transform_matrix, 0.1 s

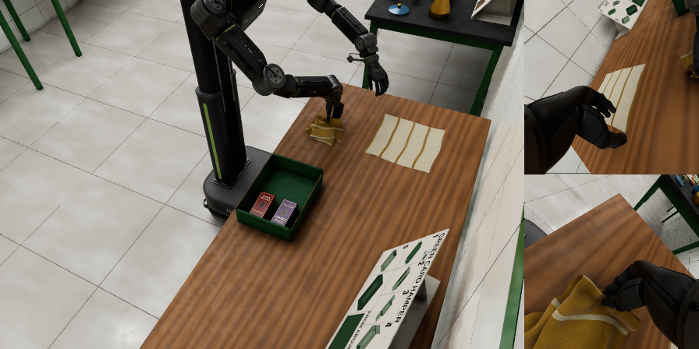R 446 15 826, 0 -34 -94, 1 94 -34, 0, tips 13 31 106, 18 42 105, 3 41 106, -11 38 102, -23 40 92. L 587 159 914, 11 -2 -99, -75 65 -9, 38, tips 13 -14 105, 18 -64 106, 3 -64 105, -11 -65 102, -23 -67 92. Base. Camera 902 -1317 2075, -35 56 -75, 89 46 -7
right matrix: -1.000 0.005 0.001 0.446 0.005 0.941 -0.340 0.015 -0.003 -0.339 -0.941 0.826; gripper: 0.000; thumb: 0.013 0.031 0.106; index: 0.018 0.042 0.105; middle: 0.003 0.041 0.106; ring: -0.011 0.038 0.102; little: -0.023 0.040 0.092
left matrix: -0.652 -0.751 0.105 0.587 -0.756 0.654 -0.020 0.159 -0.054 -0.092 -0.994 0.914; gripper: 0.038; thumb: 0.013 -0.014 0.105; index: 0.018 -0.064 0.106; middle: 0.003 -0.064 0.105; ring: -0.011 -0.065 0.102; little: -0.023 -0.067 0.092
base: 0.000 0.000 0.000

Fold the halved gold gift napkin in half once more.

right matrix: -1.000 0.005 0.001 0.446 0.005 0.941 -0.339 0.015 -0.003 -0.339 -0.941 0.826; thumb: 0.014 0.048 0.100; index: 0.017 0.035 0.103; middle: 0.004 0.037 0.103
left matrix: -0.785 -0.613 0.089 0.582 -0.617 0.786 -0.023 0.135 -0.056 -0.073 -0.996 0.908; index: 0.018 -0.064 0.105; little: -0.023 -0.066 0.092
